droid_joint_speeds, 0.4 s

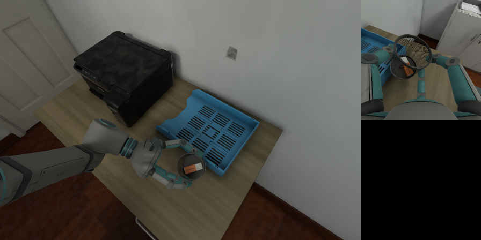R joints -37 34 27 87 -61 77 -99, 584 84 107, 28 -86 -44, -93 -13 -34, 66, tips 0 -78 181, 22 14 179, -21 14 179. Camera 461 -41 681, 40 39 -83, 62 -78 -7

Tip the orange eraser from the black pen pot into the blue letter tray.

[0.08, 0.03, -0.02, -0.18, -0.21, -0.19, 0.48, 0.72, 0.000, 0.000, 0.000, 0.000, 0.000, 0.000, 0.000, 0.000, 0.000]
